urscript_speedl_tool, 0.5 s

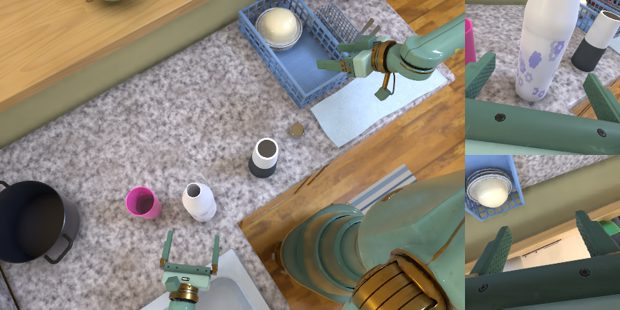R 246 783 488, -63 65 43, -70 -24 -67, 79. L -102 951 60, 10 26 96, 99 -1 -10, 110. Camera 1110, 0 96 29, 100 0 0

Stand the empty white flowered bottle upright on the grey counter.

halt
